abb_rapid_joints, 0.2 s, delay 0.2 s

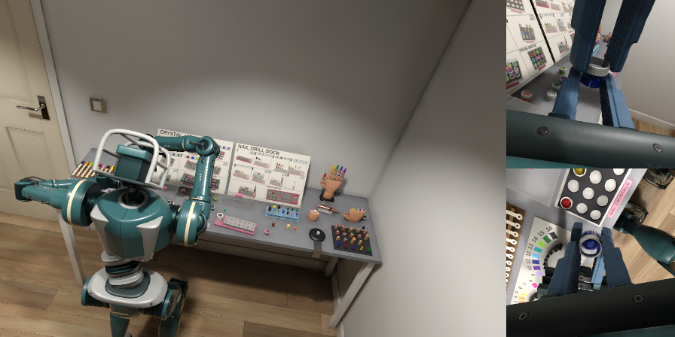R joints 126 1 -110 93 -54 73 -49, 374 69 219, 0 0 -100, -78 -63 0, 24. L joints 43 68 -68 127 -4 19 67, 375 67 187, 26 -97 0, -97 -26 1, 23. Torso joints 335. Base. Camera -843 -384 1369, 78 -2 -63, 10 -98 16
T_ROB_R: MoveAbsJ [125.6,0.6,-109.9,92.6,-53.6,72.6,-49.2], vmax, fine, tool0;
T_ROB_R: g_MoveTo 24.3;
T_ROB_L: MoveAbsJ [42.6,67.6,-67.8,126.8,-3.9,19.1,66.7], vmax, fine, tool0;
T_ROB_L: g_MoveTo 22.7;
Set_torso [334.6];
Set_base [0.0,0.0,0.0];

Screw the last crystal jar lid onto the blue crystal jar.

T_ROB_R: MoveAbsJ [133.8,-2.9,-118.4,93.0,-43.2,65.6,-4.0], vmax, fine, tool0;
T_ROB_R: g_MoveTo 0.0;
T_ROB_L: MoveAbsJ [42.5,67.7,-67.7,126.9,-3.8,19.1,66.5], vmax, fine, tool0;
T_ROB_L: g_MoveTo 0.2;
Set_base [0.0,-0.1,0.0];
